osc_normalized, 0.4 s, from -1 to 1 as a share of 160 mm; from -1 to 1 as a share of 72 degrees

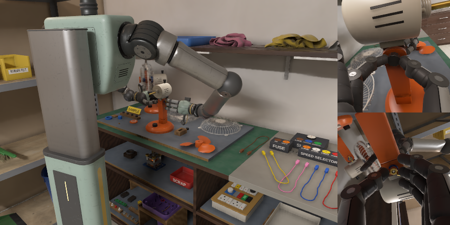R 526 -97 947, 23 97 0, -93 22 29, 13, tips 0 -16 145, 23 15 146, 0 15 146, -23 14 147. L 551 -9 957, -18 -98 2, -95 17 -26, 14, tips 0 17 144, 23 -87 142, 0 -15 146, -23 -87 142. Base. Camera -755 -717 1369, 85 42 -31, 43 -90 -2

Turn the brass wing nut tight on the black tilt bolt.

[0.055, -0.013, 0.007, -0.142, -0.609, -0.008, 0.79, 0.000, 0.000, 0.000, 0.000, 0.000, 0.000, 0.000, 0.000, 0.000, 0.000, 0.000, 0.000, 0.000, 0.000, 0.000, 0.000, 0.000, 0.000, 1.00, 0.000, 0.000, 0.000, 0.000, 0.000, 0.000, 0.000, 0.000, 0.000, 0.000, 0.000, 0.000, 0.000, 0.000, 0.000]
